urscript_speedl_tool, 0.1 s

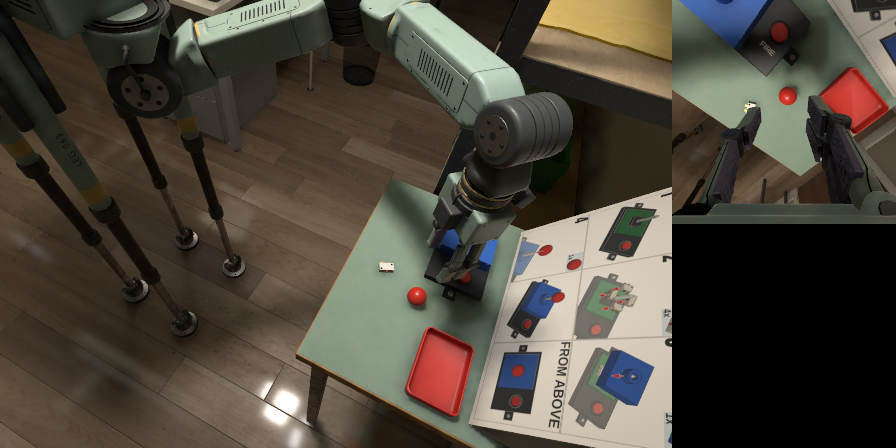R 209 474 297, 0 100 0, 28 0 -96, 50. Base. Camera 617, 7 80 59, 100 -8 0

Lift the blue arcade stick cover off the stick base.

speedl(in_tool([0.106, -0.078, -0.188, -0.02, 0.00, 1.05]), a=5)
rq_move(149)
set_base([0.000, 0.000, 0.00])
